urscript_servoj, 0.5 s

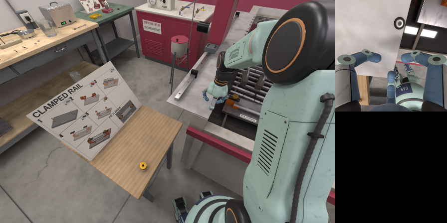R joints 16 21 102 3 49 134, 457 -136 978, 1 0 -100, -89 -46 0, 46, tips 0 -31 132, 27 16 133, -27 15 132. Torso joints 269. Base. Head -12 52. Camera 47 195 1512, 60 -13 -79, -21 -98 0
servoj([0.2846, 0.3636, 1.7750, 0.0494, 0.8586, 2.3449])
rq_move(172)
set_thumb([0.000, -0.031, 0.132])
set_index([0.027, 0.016, 0.133])
set_middle([-0.027, 0.015, 0.132])
set_torso([0.269])
set_base([0.000, 0.000, 0.0000])
set_head([-0.2093, 0.9065])

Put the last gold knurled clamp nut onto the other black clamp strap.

servoj([0.0520, 0.2185, 2.0120, 0.0120, 0.7659, 2.1392])
set_middle([-0.026, 0.015, 0.132])
set_head([-0.2093, 0.9044])
